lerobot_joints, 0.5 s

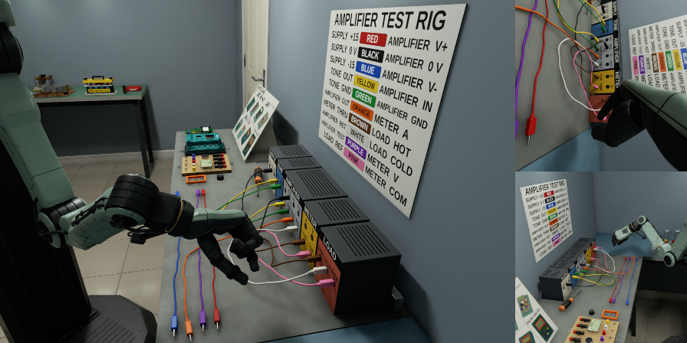R joints 6 19 107 40 -85 -92, 695 73 124, 66 -2 -75, 9 99 5, 7, tips 19 38 149, 21 75 150, 8 53 90, -14 48 80. Torso joints 571. Base. Camera 944 -334 576, -44 78 -44, 87 49 1
{"j1.pos": 5.6, "j2.pos": 19.3, "j3.pos": 106.5, "j4.pos": 39.7, "j5.pos": -84.8, "j6.pos": -92.3, "grip.pos": 6, "thumb_x.pos": 19.5, "thumb_y.pos": 37.5, "thumb_z.pos": 148.6, "index_x.pos": 20.8, "index_y.pos": 74.8, "index_z.pos": 150.0, "middle_x.pos": 8.1, "middle_y.pos": 52.5, "middle_z.pos": 89.8, "ring_x.pos": -13.5, "ring_y.pos": 48.5, "ring_z.pos": 79.8, "t1.pos": 571.4, "forward.pos": 0.0, "left.pos": 0.0, "turn_left.pos": 0.0}

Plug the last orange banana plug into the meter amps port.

{"j1.pos": 8.0, "j2.pos": 6.0, "j3.pos": 120.2, "j4.pos": 27.2, "j5.pos": -76.8, "j6.pos": -76.8, "grip.pos": 6, "thumb_x.pos": 19.6, "thumb_y.pos": 37.1, "thumb_z.pos": 148.7, "index_x.pos": 20.6, "index_y.pos": 74.6, "index_z.pos": 149.7, "middle_x.pos": 8.1, "middle_y.pos": 52.6, "middle_z.pos": 89.9, "ring_x.pos": -13.5, "ring_y.pos": 48.0, "ring_z.pos": 79.5, "t1.pos": 571.4, "forward.pos": 0.2, "left.pos": 0.0, "turn_left.pos": 0.0}
